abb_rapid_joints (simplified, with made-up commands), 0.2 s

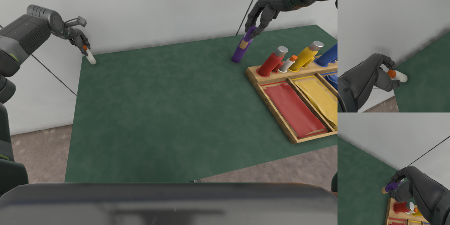R joints 101 60 -78 103 69 -74 42, 560 -289 1052, 11 0 -99, 99 4 11, 16, tips 15 30 124, 24 62 125, 6 61 125, -10 43 56, -22 42 51. L joints 89 43 -87 49 74 -51 22, 696 426 879, 0 -1 -100, -98 -20 0, 36, tips 15 -22 125, 24 -73 125, 6 -73 125, -10 -40 66, -22 -39 59. Torso joints 246. Base. Head 0 57. Camera 102 0 1315, 47 0 -88, 0 -100 0
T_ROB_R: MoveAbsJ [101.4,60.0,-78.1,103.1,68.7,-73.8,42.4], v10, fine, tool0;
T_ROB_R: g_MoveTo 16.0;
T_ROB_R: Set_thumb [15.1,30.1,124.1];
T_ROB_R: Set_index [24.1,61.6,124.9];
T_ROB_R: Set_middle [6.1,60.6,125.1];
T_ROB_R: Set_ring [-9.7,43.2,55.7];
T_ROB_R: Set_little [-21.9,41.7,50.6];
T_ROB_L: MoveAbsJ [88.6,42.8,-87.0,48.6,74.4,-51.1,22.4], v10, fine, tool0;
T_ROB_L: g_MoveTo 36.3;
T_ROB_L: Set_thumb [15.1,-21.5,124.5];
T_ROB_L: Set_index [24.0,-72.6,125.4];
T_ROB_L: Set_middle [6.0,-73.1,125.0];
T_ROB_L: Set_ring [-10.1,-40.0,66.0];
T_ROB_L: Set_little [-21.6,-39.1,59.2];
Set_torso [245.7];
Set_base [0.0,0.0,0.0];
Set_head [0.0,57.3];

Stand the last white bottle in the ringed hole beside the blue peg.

T_ROB_R: g_MoveTo 1.0;
T_ROB_R: Set_thumb [16.1,45.7,119.2];
T_ROB_R: Set_index [22.6,54.8,122.3];
T_ROB_R: Set_middle [5.8,52.7,121.5];
T_ROB_R: Set_ring [-9.9,43.4,55.5];
T_ROB_R: Set_little [-21.6,41.7,50.5];
T_ROB_L: g_MoveTo 28.7;
T_ROB_L: Set_thumb [15.1,-25.9,124.5];
T_ROB_L: Set_index [24.0,-67.8,125.4];
T_ROB_L: Set_middle [6.0,-69.3,125.0];
T_ROB_L: Set_ring [-10.3,-40.1,65.6];
T_ROB_L: Set_little [-21.4,-39.0,59.1];
